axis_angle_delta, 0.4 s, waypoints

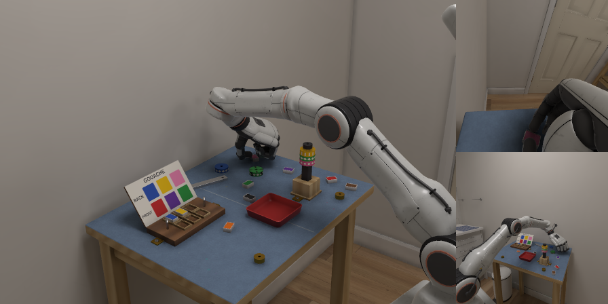R 823 -133 8, 32 -11 -94, -32 -95 1, 4, tips 24 47 156, 26 82 158, 9 62 105, -14 57 94, -30 56 85. Camera -340 874 739, 72 -56 -42, -62 -78 -3

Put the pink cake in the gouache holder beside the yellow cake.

position: -0.1 0.1 2.3; gripper: 0.0; thumb: 0.0 0.6 -0.4; index: 0.1 -0.6 -0.4; middle: 0.0 0.0 -0.6; ring: 0.0 0.0 -0.4; little: 0.1 0.1 -0.5
